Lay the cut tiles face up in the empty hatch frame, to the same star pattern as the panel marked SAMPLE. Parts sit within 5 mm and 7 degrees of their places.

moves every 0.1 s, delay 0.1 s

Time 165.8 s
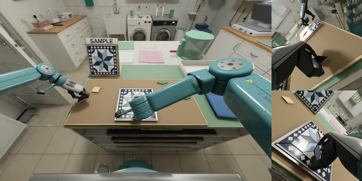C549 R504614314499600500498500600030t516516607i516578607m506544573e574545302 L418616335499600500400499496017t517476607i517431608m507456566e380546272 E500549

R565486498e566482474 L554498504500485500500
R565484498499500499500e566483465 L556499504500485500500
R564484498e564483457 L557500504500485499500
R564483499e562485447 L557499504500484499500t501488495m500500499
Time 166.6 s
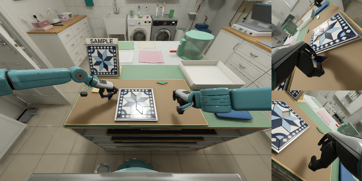C549 R557602313500600500498500600030t516516607i516578607m506544574e626534267 L463614338500600498410500456018t518476607i517432608m507455563e391541285 E500549

R552487499 L555500504500484499500
R540490499 L551502504499485499500
R528493500500500499500 L545504504499487499500
R516496500 L534506503500490499500
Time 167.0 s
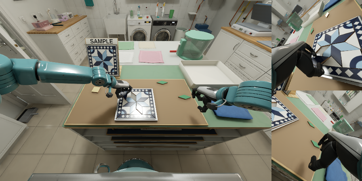C549 R579597312500600500499500600030t516516607i516578607m506544574e635538241 L486615340501600498422500438018t518476607i517432608m507455563e407537296 E500549

R508498500 L524506502501493499500
L513504501501496500500
L507502500500498500500
hold
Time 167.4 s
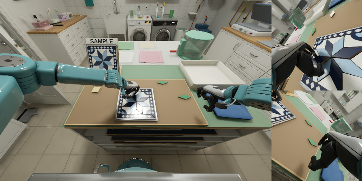C549 R583595312500600500499500600030t516516607i516578607m506544574e636539237 L497617341502600498429500430018t518476607i517432608m507455563e416541299 E500549

hold
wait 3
L500501500
L500502501500500499500
L500503501499500499500
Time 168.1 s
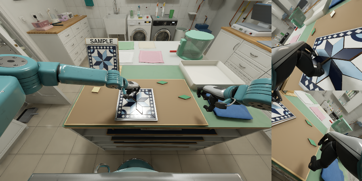C549 R583595312500600500499500600030t516516607i516578607m506544574e636539237 L497617340502600498429500429018t518476607i517432608m507455563e416541300 E500549

L500503501
L500504500
L500504500
L500504500
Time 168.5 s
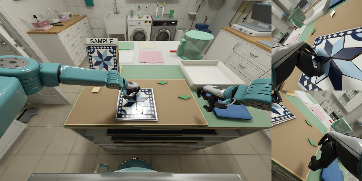C549 R583595312500600500499500600030t516516607i516578607m506544574e636539237 L497619341503600497429500429018t518476607i517432608m507455563e416542300 E500549

L500505500
L500504500
L500502500
hold
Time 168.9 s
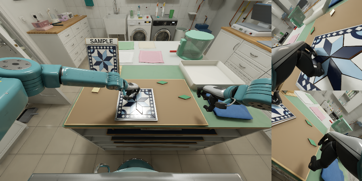C549 R583595312500600500499500600030t516516607i516578607m506544574e636539237 L497620341503600497429500429018t518476607i517432608m507455563e417544300 E500549

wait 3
Lt500492497i501508497
Lt500498499i500502499
Lt500501500i500499500
Lt500502500i500498500
Lt500503500i500498500
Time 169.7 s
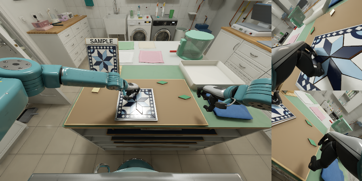C549 R583595312500600500499500600030t516516607i516578607m506544574e636539237 L497621341503600497429500429018t518476607i517431608m507455563e417544300 E500549

Lt499504500i499495500m500501503
Lm500501507
Lm500502507
L500499500m500500506
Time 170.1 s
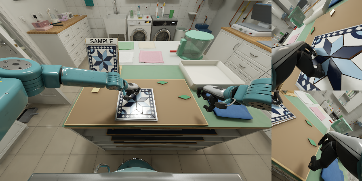C549 R583595312500600500499500600030t516516607i516578607m506544574e636539237 L497620341503600497429500429023t517480607i517427608m507456566e417544300 E500549

L500493500m500500504e499492500
L498486499m500500503e497487500
R501501500 L493485497
L485489495
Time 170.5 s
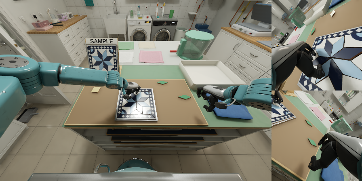C549 R583595312500600500499500600030t516516607i516578607m506544574e636539237 L497617341503600497429500429024t517480607i516426608m507457573e416541300 E500549

L472494490m500500501
L459497485
R500501500 L448496481500500501500e454492474
L442492479e451488467
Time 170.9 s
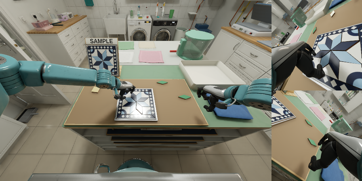C549 R584595312500600500499500600030t516516607i516578607m506544574e636539236 L486614337503600498429500429024t517480607i516426608m507457574e405538295 E500549

L440487478501500501500e450485460
L439484478e452486454
L439482478e455487448
L440482478e459496443
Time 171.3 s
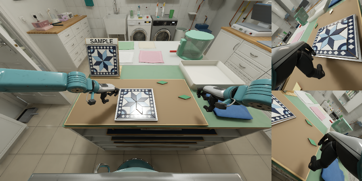C549 R584596312500600500499500600030t516516607i516578607m506544574e636539237 L462609328502600499429501429024t517480607i516426608m507457574e385533279 E500549

L440482478500500501500e464505438
L440482478500501502500
L444482480
L451485482
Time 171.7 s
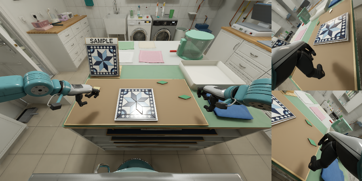C549 R584596312500600500499500600030t516516607i516578607m506544574e636539236 L437602319501600500429501429024t517480607i516426608m507457574e369534253 E500549

L462489487
L473492491500500501500
L484496495
L492498498
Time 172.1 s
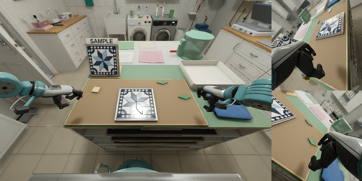C549 R584596312500600500499500600030t516516607i516578607m506544574e636539237 L420597313501600500429501430024t517480607i516426608m507457574e365539236 E500549

L497499500
hold
hold
hold
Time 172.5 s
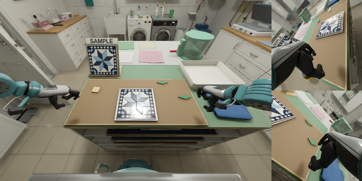C549 R584596312500600500499500600030t516516607i516578607m506544574e636539236 L418596312500600500429501430024t517480607i516426608m507457574e365539234 E500549

hold
hold
hold
hold
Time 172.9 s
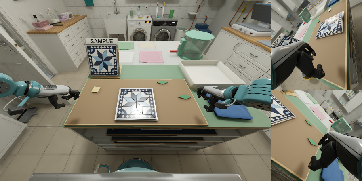C549 R584596312500600500499500600030t516516607i516578607m506544574e636539237 L418596312500600500429500430024t517480607i516426608m507457574e365539235 E500549

hold
hold
hold
hold
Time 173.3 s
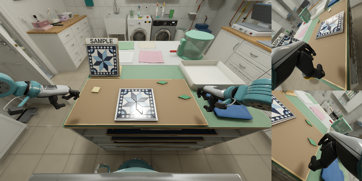C549 R584596312500600500499500600030t516516607i516578607m506544574e636539237 L418596312500600500429500430024t517480607i516426608m507457574e365539235 E500549

done
